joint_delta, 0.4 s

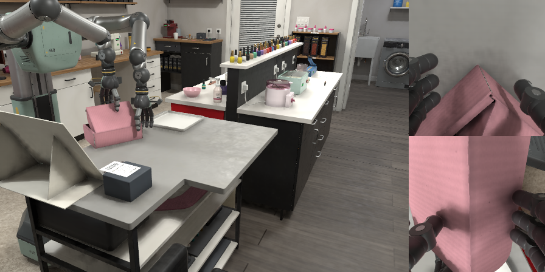R joints 112 11 -117 111 -63 10 31, 451 -26 145, 4 -2 -100, -92 40 -4, 72, tips 0 -45 145, 23 44 146, 0 44 146, -23 43 147. L joints 101 8 -127 82 -46 13 -89, 590 11 59, 8 -16 -98, 23 -96 17, 79, tips 0 49 145, 23 -47 147, 0 -47 147, -23 -47 147. Torso joints 746. Base. Camera 1508 -1204 588, -41 84 -36, 90 44 1

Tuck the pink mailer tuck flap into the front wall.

R500500500501500499500501t500500500i500500501m500500500r500500500 L489500498504506486503501t500500500i500499500m500499500r500500500 B500500500
